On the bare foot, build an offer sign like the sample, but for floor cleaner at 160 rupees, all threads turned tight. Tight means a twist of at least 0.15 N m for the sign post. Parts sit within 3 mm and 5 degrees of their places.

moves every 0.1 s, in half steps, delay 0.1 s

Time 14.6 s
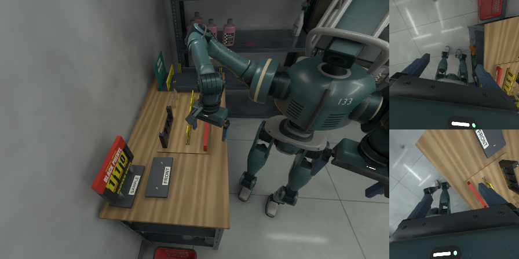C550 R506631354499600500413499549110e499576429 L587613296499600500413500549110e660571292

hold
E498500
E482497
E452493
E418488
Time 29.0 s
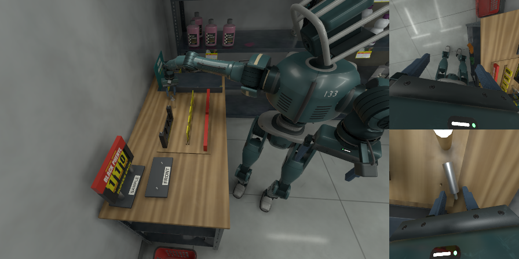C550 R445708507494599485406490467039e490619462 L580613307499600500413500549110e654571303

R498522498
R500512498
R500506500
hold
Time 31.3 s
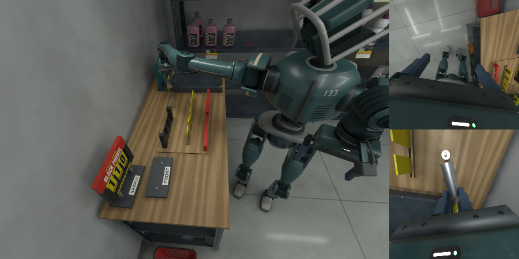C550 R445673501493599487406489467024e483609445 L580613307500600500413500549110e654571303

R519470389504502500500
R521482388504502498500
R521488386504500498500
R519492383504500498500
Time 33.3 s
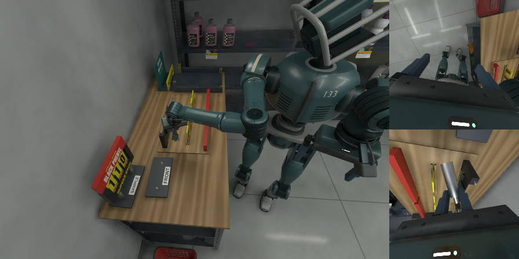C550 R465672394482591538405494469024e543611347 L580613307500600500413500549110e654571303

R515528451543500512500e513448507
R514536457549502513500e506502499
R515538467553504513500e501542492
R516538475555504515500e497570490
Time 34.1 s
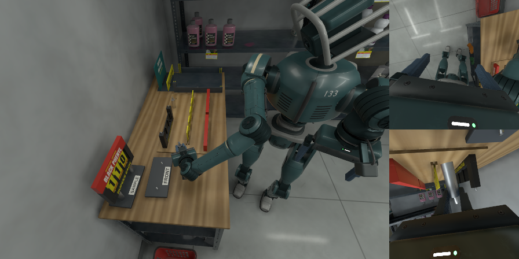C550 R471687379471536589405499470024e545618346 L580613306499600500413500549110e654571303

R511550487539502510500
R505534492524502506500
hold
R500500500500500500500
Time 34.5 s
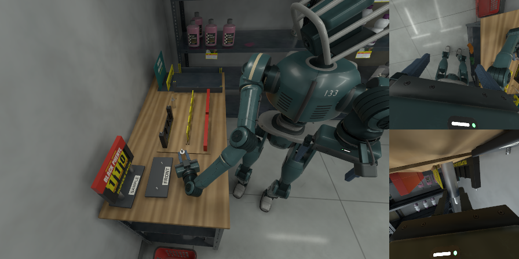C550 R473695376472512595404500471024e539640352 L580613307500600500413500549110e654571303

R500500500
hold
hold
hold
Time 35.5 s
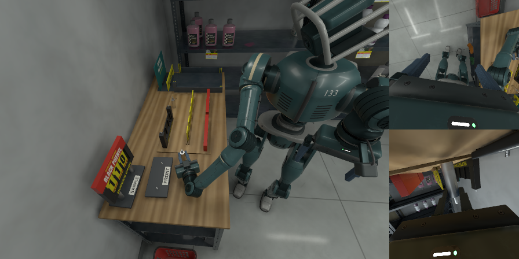C550 R473696376471512595404500471024e539641352 L580613307499600500413500549110e654571303

R502510500
R502512500
R500512500
R500512502
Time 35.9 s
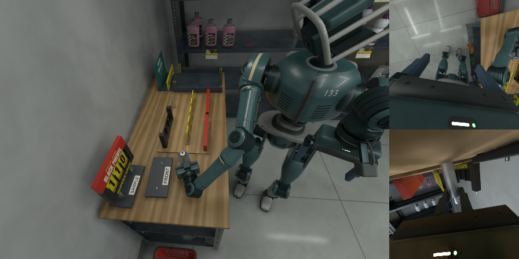C550 R473699376471512595404500471024e538643353 L580613307499600500413500549110e654571303

R500500500
hold
hold
hold
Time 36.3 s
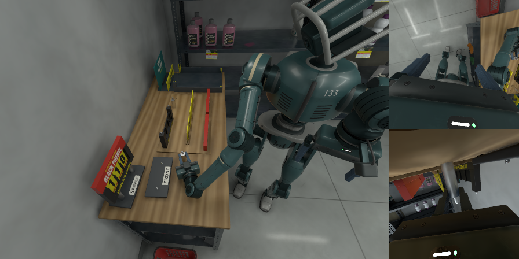C550 R473699376471512595404500471024e538644354 L580613307499600500413500549110e654571303

hold
hold
R500500500500500500516
hold
R500500502
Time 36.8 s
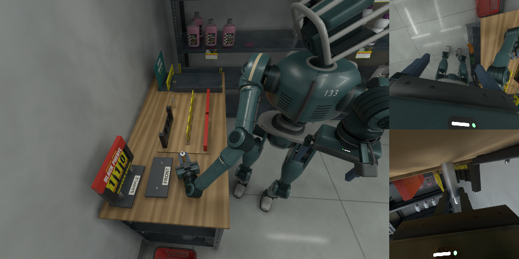C550 R473699376471512595404500471024e538644354 L580613307499600500413500549110e654571303

hold
R500498496
R507492473
R513482453498500500500
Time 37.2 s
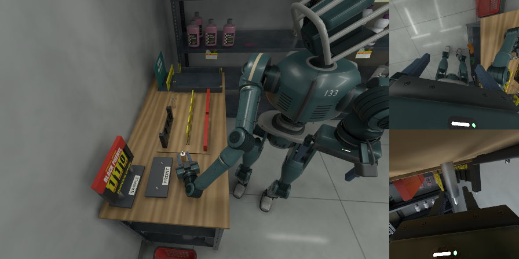C550 R473699376471512595404500471040e538643354 L580613307499600500413500549110e654571303

R514464457488504497500
R510450475475508492500
R505454488461510490500
R505464494455512490500e514396477
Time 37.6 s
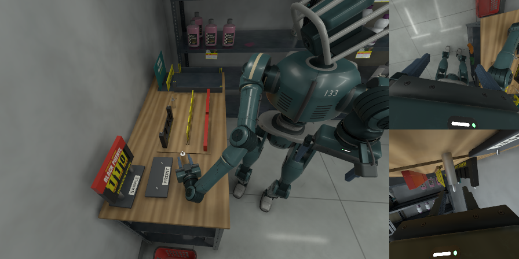C550 R476692368474522594404500474040e540636350 L580613306500600500413500549110e654571303

R505472494451514489500
R503474494449514489503
R502478496449514491500
R502482500450514493505
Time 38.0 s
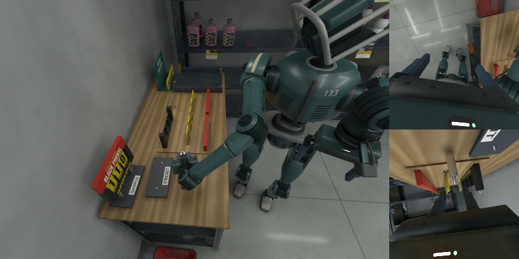C550 R476685367486555582402500483040e542614347 L580613306500600500413500549110e654571303

R502490504450512495500
R501494508450512495506e480414522
R499500512450514495500e467416531
R496508516448514497503e456418540
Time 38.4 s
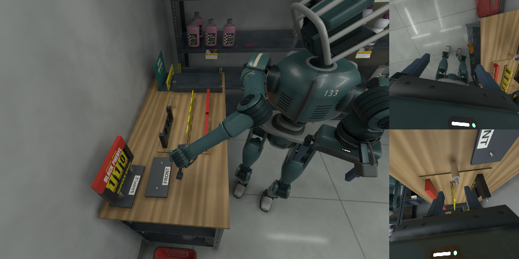C550 R477683368495582557400500492048e540596350 L580613306499600500413499549110e654571303

R496516522448514499500e449426547
R495518526448512501504e447438551
R495518526450512501500e442448555
R494516524456512502500e438454560
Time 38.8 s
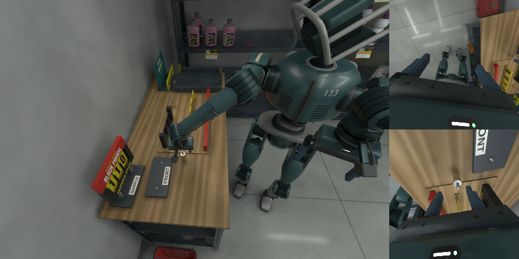C550 R476686372500598522400500502055e530580359 L580613307499600500413499549110e654571303

R494510516472508501500e458474540
Re489496509
hold
Re509508489
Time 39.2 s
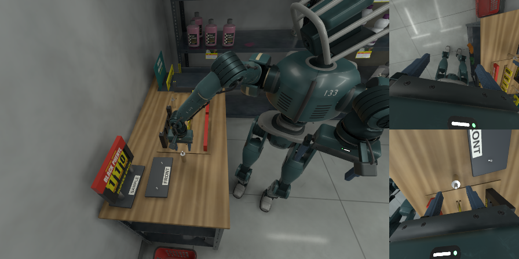C550 R476688375500600500400500508055e521574367 L580613307499600500413500549110e654571303

hold
R500500502
hold
hold
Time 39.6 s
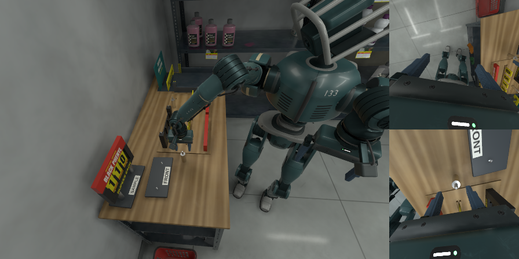C550 R476688375500600500400500508055e522575366 L580613307499600500413500549110e654571303

R494530499500500500485e491530485
R488558499e485560472
R490570501e487576467
R496566500e497574468
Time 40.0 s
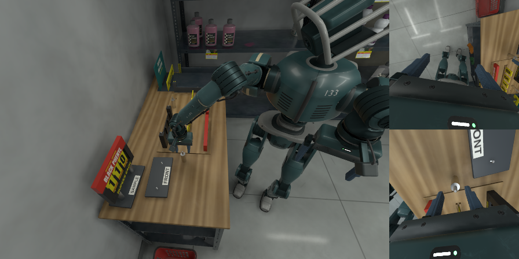C550 R475694375500600500400500508046e521582363 L580613307499600500413499549110e654571303

R500558500e501564474
R500546500e504552480
R500528500e505536486
Re507520491
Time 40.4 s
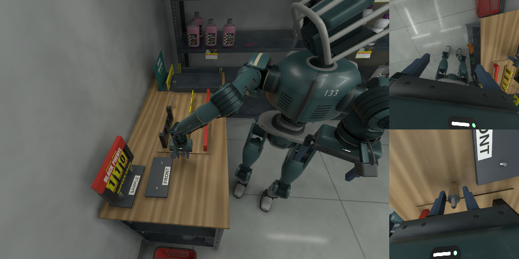C550 R474706375500600500400500508040e520596357 L580613307499600500413500549110e654571303

R500500500
hold
hold
R500500500500500500460
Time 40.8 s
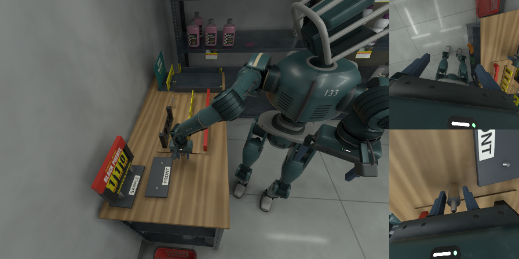C550 R474708375500600500400500508040e521598356 L580613307499600500413500549110e654570303

R500500500
hold
hold
hold
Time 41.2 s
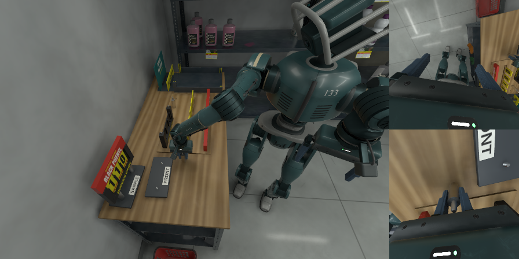C550 R474708375500600500400500508024e521598356 L580613307499600500413500549110e654571303

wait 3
R500472500e525496488
R496442500500496500500e535482487
R482428494500472500500
R467434493500444500500
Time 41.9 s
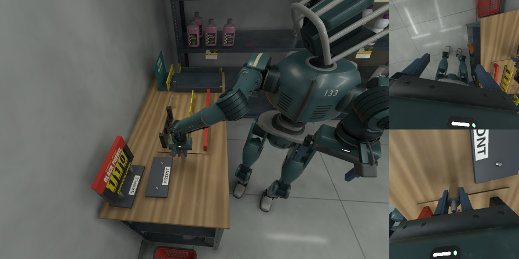C550 R473700375500600500400500504024e525597355 L580613306499600500413499549110e654571303

R459450492500418500500
R459466492500400500500
R461476492500394500500
R461480492500392500500e469480525
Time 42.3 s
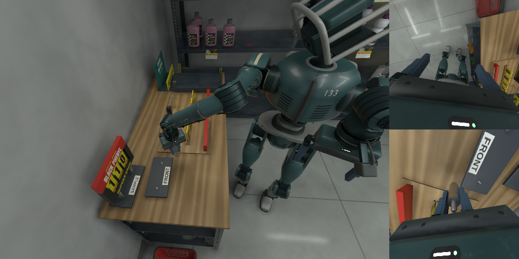C550 R465690373500600500417500444024e523591357 L580613307499600500413500549110e654571303

R461482492500392500500e465480529
R461484492500392500500
R459486492500392502500e474502516
R461490490500392500500e477506514
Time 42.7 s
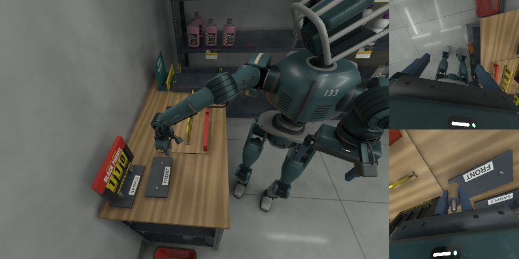C550 R456686372500600500481500402024e517587363 L580613307499600500413499549110e654571303

R461496492500392500500e477512512
R461502492500396500500e473520511
R459524492500414500500e474544503
R463546492500438500500e472556503
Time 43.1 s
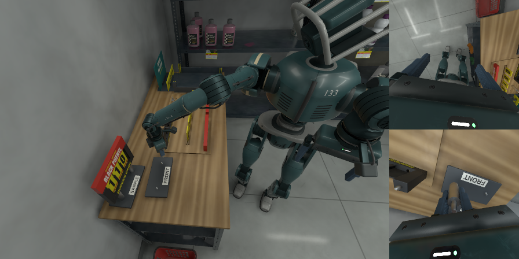C550 R448686370500600500555500416024e511590365 L580613307499600500413499549110e654571303

R476556496500468500500e478558500
R492552497e493550493
R500532500
R500512500500500502500
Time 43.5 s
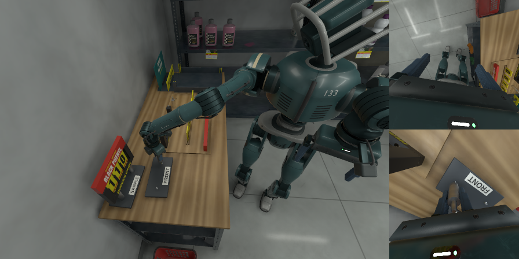C550 R444698369500600500571500430024e507602365 L580613307499600500413500549110e654571303

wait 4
R500500500
hold
hold
R502502500
R506504501
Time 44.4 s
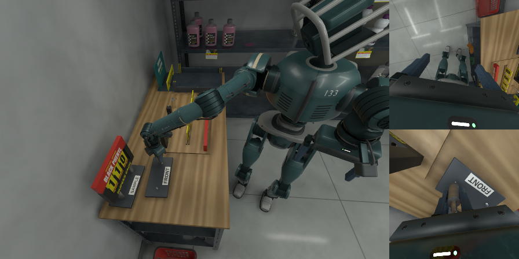C550 R444698369500600500571500430024e507603365 L580613307499600500413500549110e654571303

R506506499
R504506498
R502508500
R500510500
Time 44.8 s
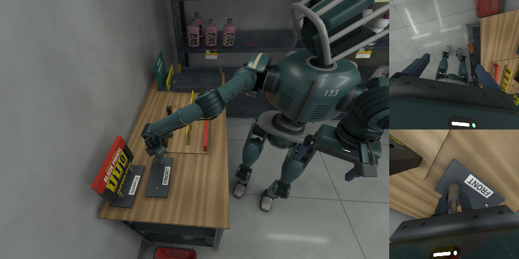C550 R445699369500600500571500430024e507604364 L580613307499600500413500549110e654571303

R500510500
R500510500e498514498
R500510500e503518494
R500508500e505520492
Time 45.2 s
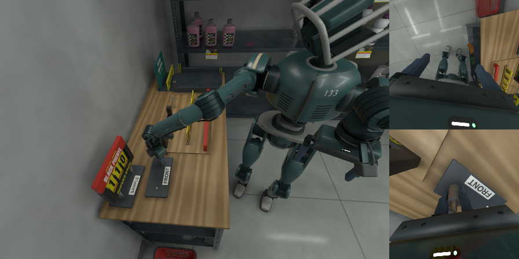C550 R445702369500600500571500430024e507606364 L580613307499600500413500549110e654571303

R500508500
R500498500e500492502
Re500490502
hold
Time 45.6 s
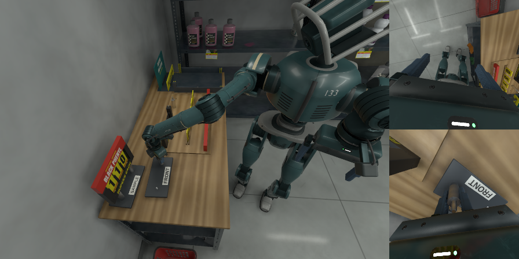C550 R444702369500600500571500430024e507607364 L580613307499600500413499549110e654571303

hold
hold
hold
R502498500500548500500
R500500500500594500500
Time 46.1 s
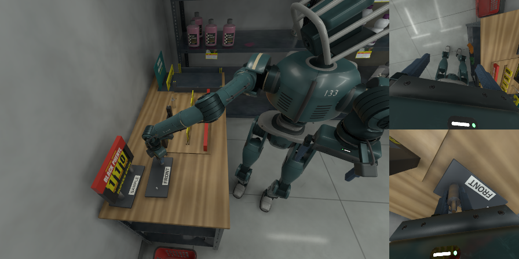C550 R444702369500600500569500427024e507607364 L580613307499600500413500549110e654571303

R502500502500614500500
R502500502500616500500
R502500502500618500500
R502500502500618500500
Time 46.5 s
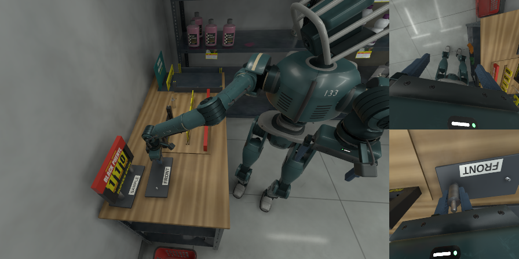C550 R444702369500600500492500400024e509610362 L580613307500600500413500549110e654571303

R502500502500616500500
R502498502500616500500
R504498502500618500500
R504498502500618500500e504506496
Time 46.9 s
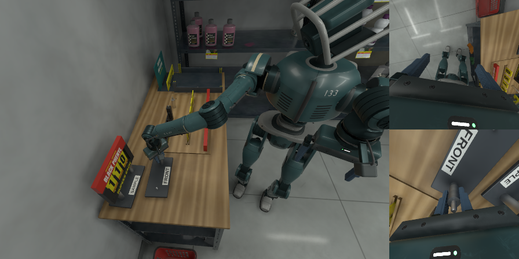C550 R444702370500600500420500440024e510613361 L580613306500600500413500549110e654571303

R504498502500618500500
R504498500500618500500
R504498500500618500500
R504498500500616500500
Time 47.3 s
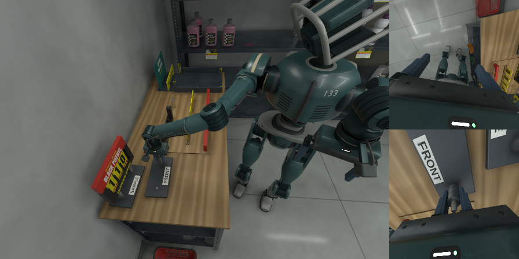C550 R445702370501600500403501523024e512615360 L580613306500600500413500549110e654571303

R504500500500616500500
R504500500500616500500e502502498
R504500500500618500500
R504500498500610500510
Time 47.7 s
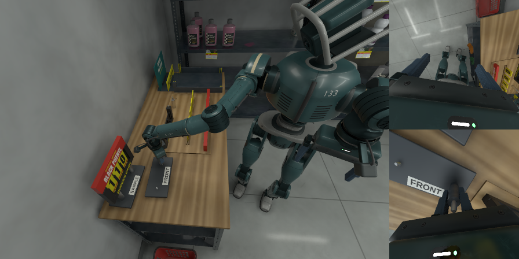C550 R445703370501600500453501588024e512617360 L580613307500600500413500549110e654571303

R504500500500570500508
hold
R500500500500504502500
R498500498500492502500
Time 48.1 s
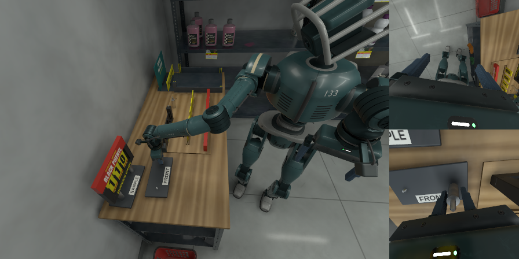C550 R446702370500600500493500600032e513618359 L580613307499600500413499549110e654571303

R498500498500450500500
R496500500500406500500
R498500502500382500500
R498500500500378500500e491488505
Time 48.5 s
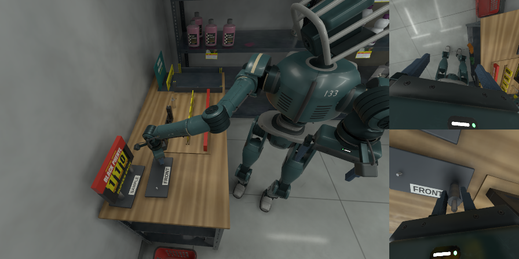C550 R445703369500600499450501587032e513617359 L580613307499600500413500549110e654571303

R500500500502378500500
R500498500502378500500
R500500500500378500500 L500500500
R500500500500378500500
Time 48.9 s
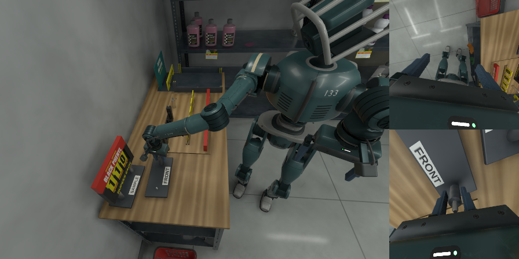C550 R445702369500600500401500515032e512615360 L580613307499600500413500549110e654571303

R500500502500378500500
R500500500502378500500e493484505
R500500500502380500500
R500498500500380500500
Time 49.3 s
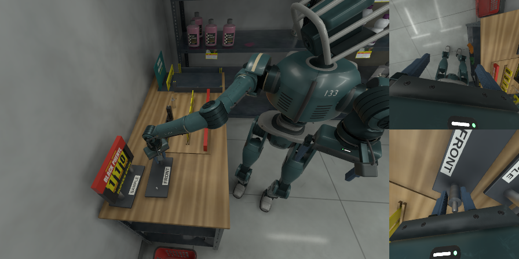C550 R445703369500600500427500432032e511613361 L580613307499600500413499549110e654571303

R500500502500378500500
R500500500500378500500
R500500500500378500500
R500500500500378500500
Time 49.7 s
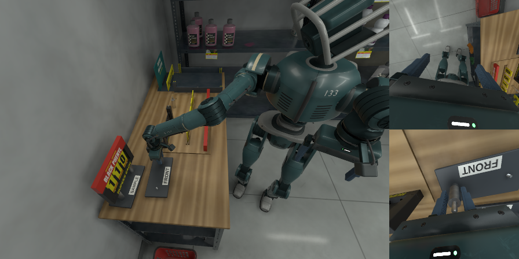C550 R445702370500600500506500400032e510610362 L580613307499600500413499549110e654571303

R500500500500378500500
R500500500500378500500
R500500500502378500500e498490504
R500500500500378500500
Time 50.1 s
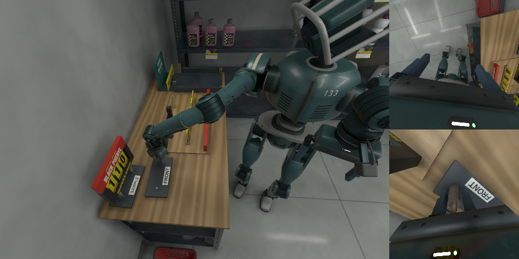C550 R445703370500600500582500443032e508607364 L580613307499600500413500549110e654571303

R500500498500378500500e502502498
R498500500500378500500
R500500500502378500500e502502498
R500498500500378500500e500504498
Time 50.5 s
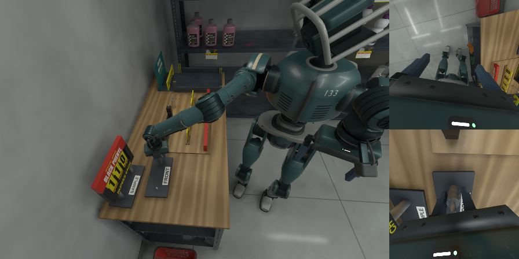C550 R445703369500600500596500528032e508607364 L580613306499600500413499549110e654571303

R502500500500378500500
R500500500500386500500
R498500500500428500500
hold
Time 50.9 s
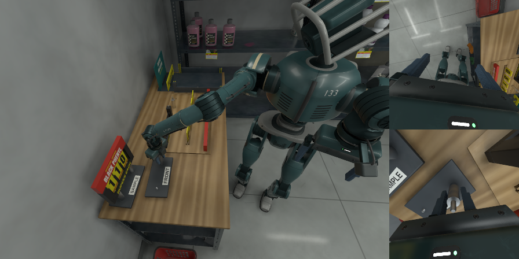C550 R445702369500600499544501590032e507606364 L580613307499600500413500549110e654571303

R500500500500496500500
hold
hold
R500500500500500500468
hold
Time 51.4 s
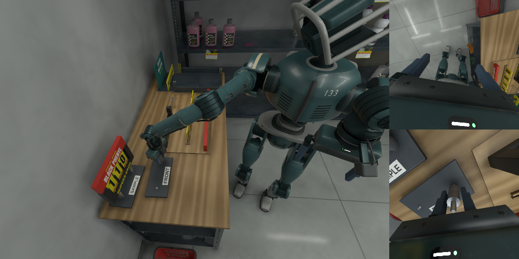C550 R445702369500600499540501592032e507605365 L580613307499600500413500549110e654571303

hold
hold
R500500502500508500500
R500500502500550500500
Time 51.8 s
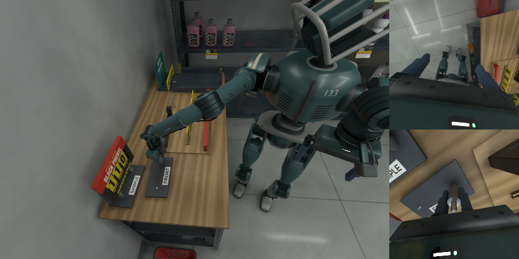C550 R445702369500600499539501592024e507605365 L580613307499600500413500549110e654571303

R500500502500596500500
R502500502500618500500
R502500502500622500500
R502500502500622500500
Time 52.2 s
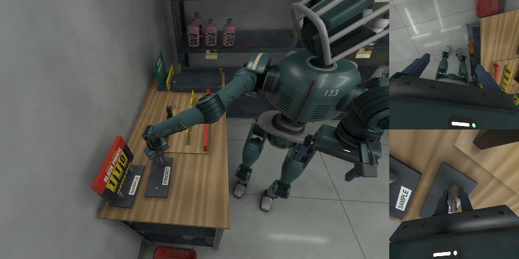C550 R445703369500600500583500556024e508608363 L580613306500600500413500549110e654571303

R502500502500624500500
R502500502500624500500
R502500502500624500500
R504500502500622500500
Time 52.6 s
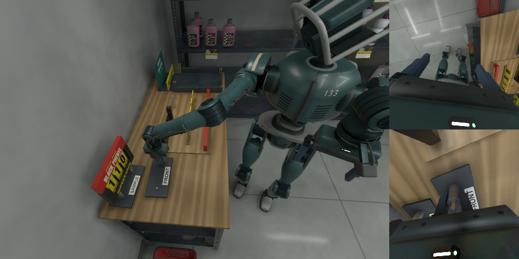C550 R445703369500600500595500470024e510612361 L580613306500600500413500549110e654571303

R504500502500622502500
R504500502500624502500
R504500500500618502500
R504500500500590502500
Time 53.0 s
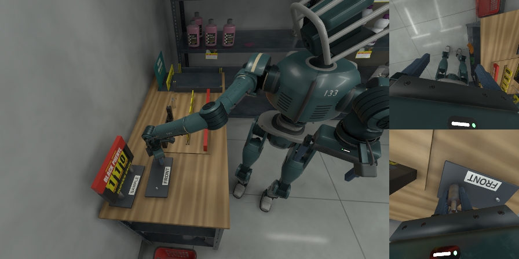C550 R444703369500600500537500407024e511614361 L580613306500600500413500549110e654571303

R504500500500560500500
R504500500500546500500
R504500500500542500500
R504500500500540500500
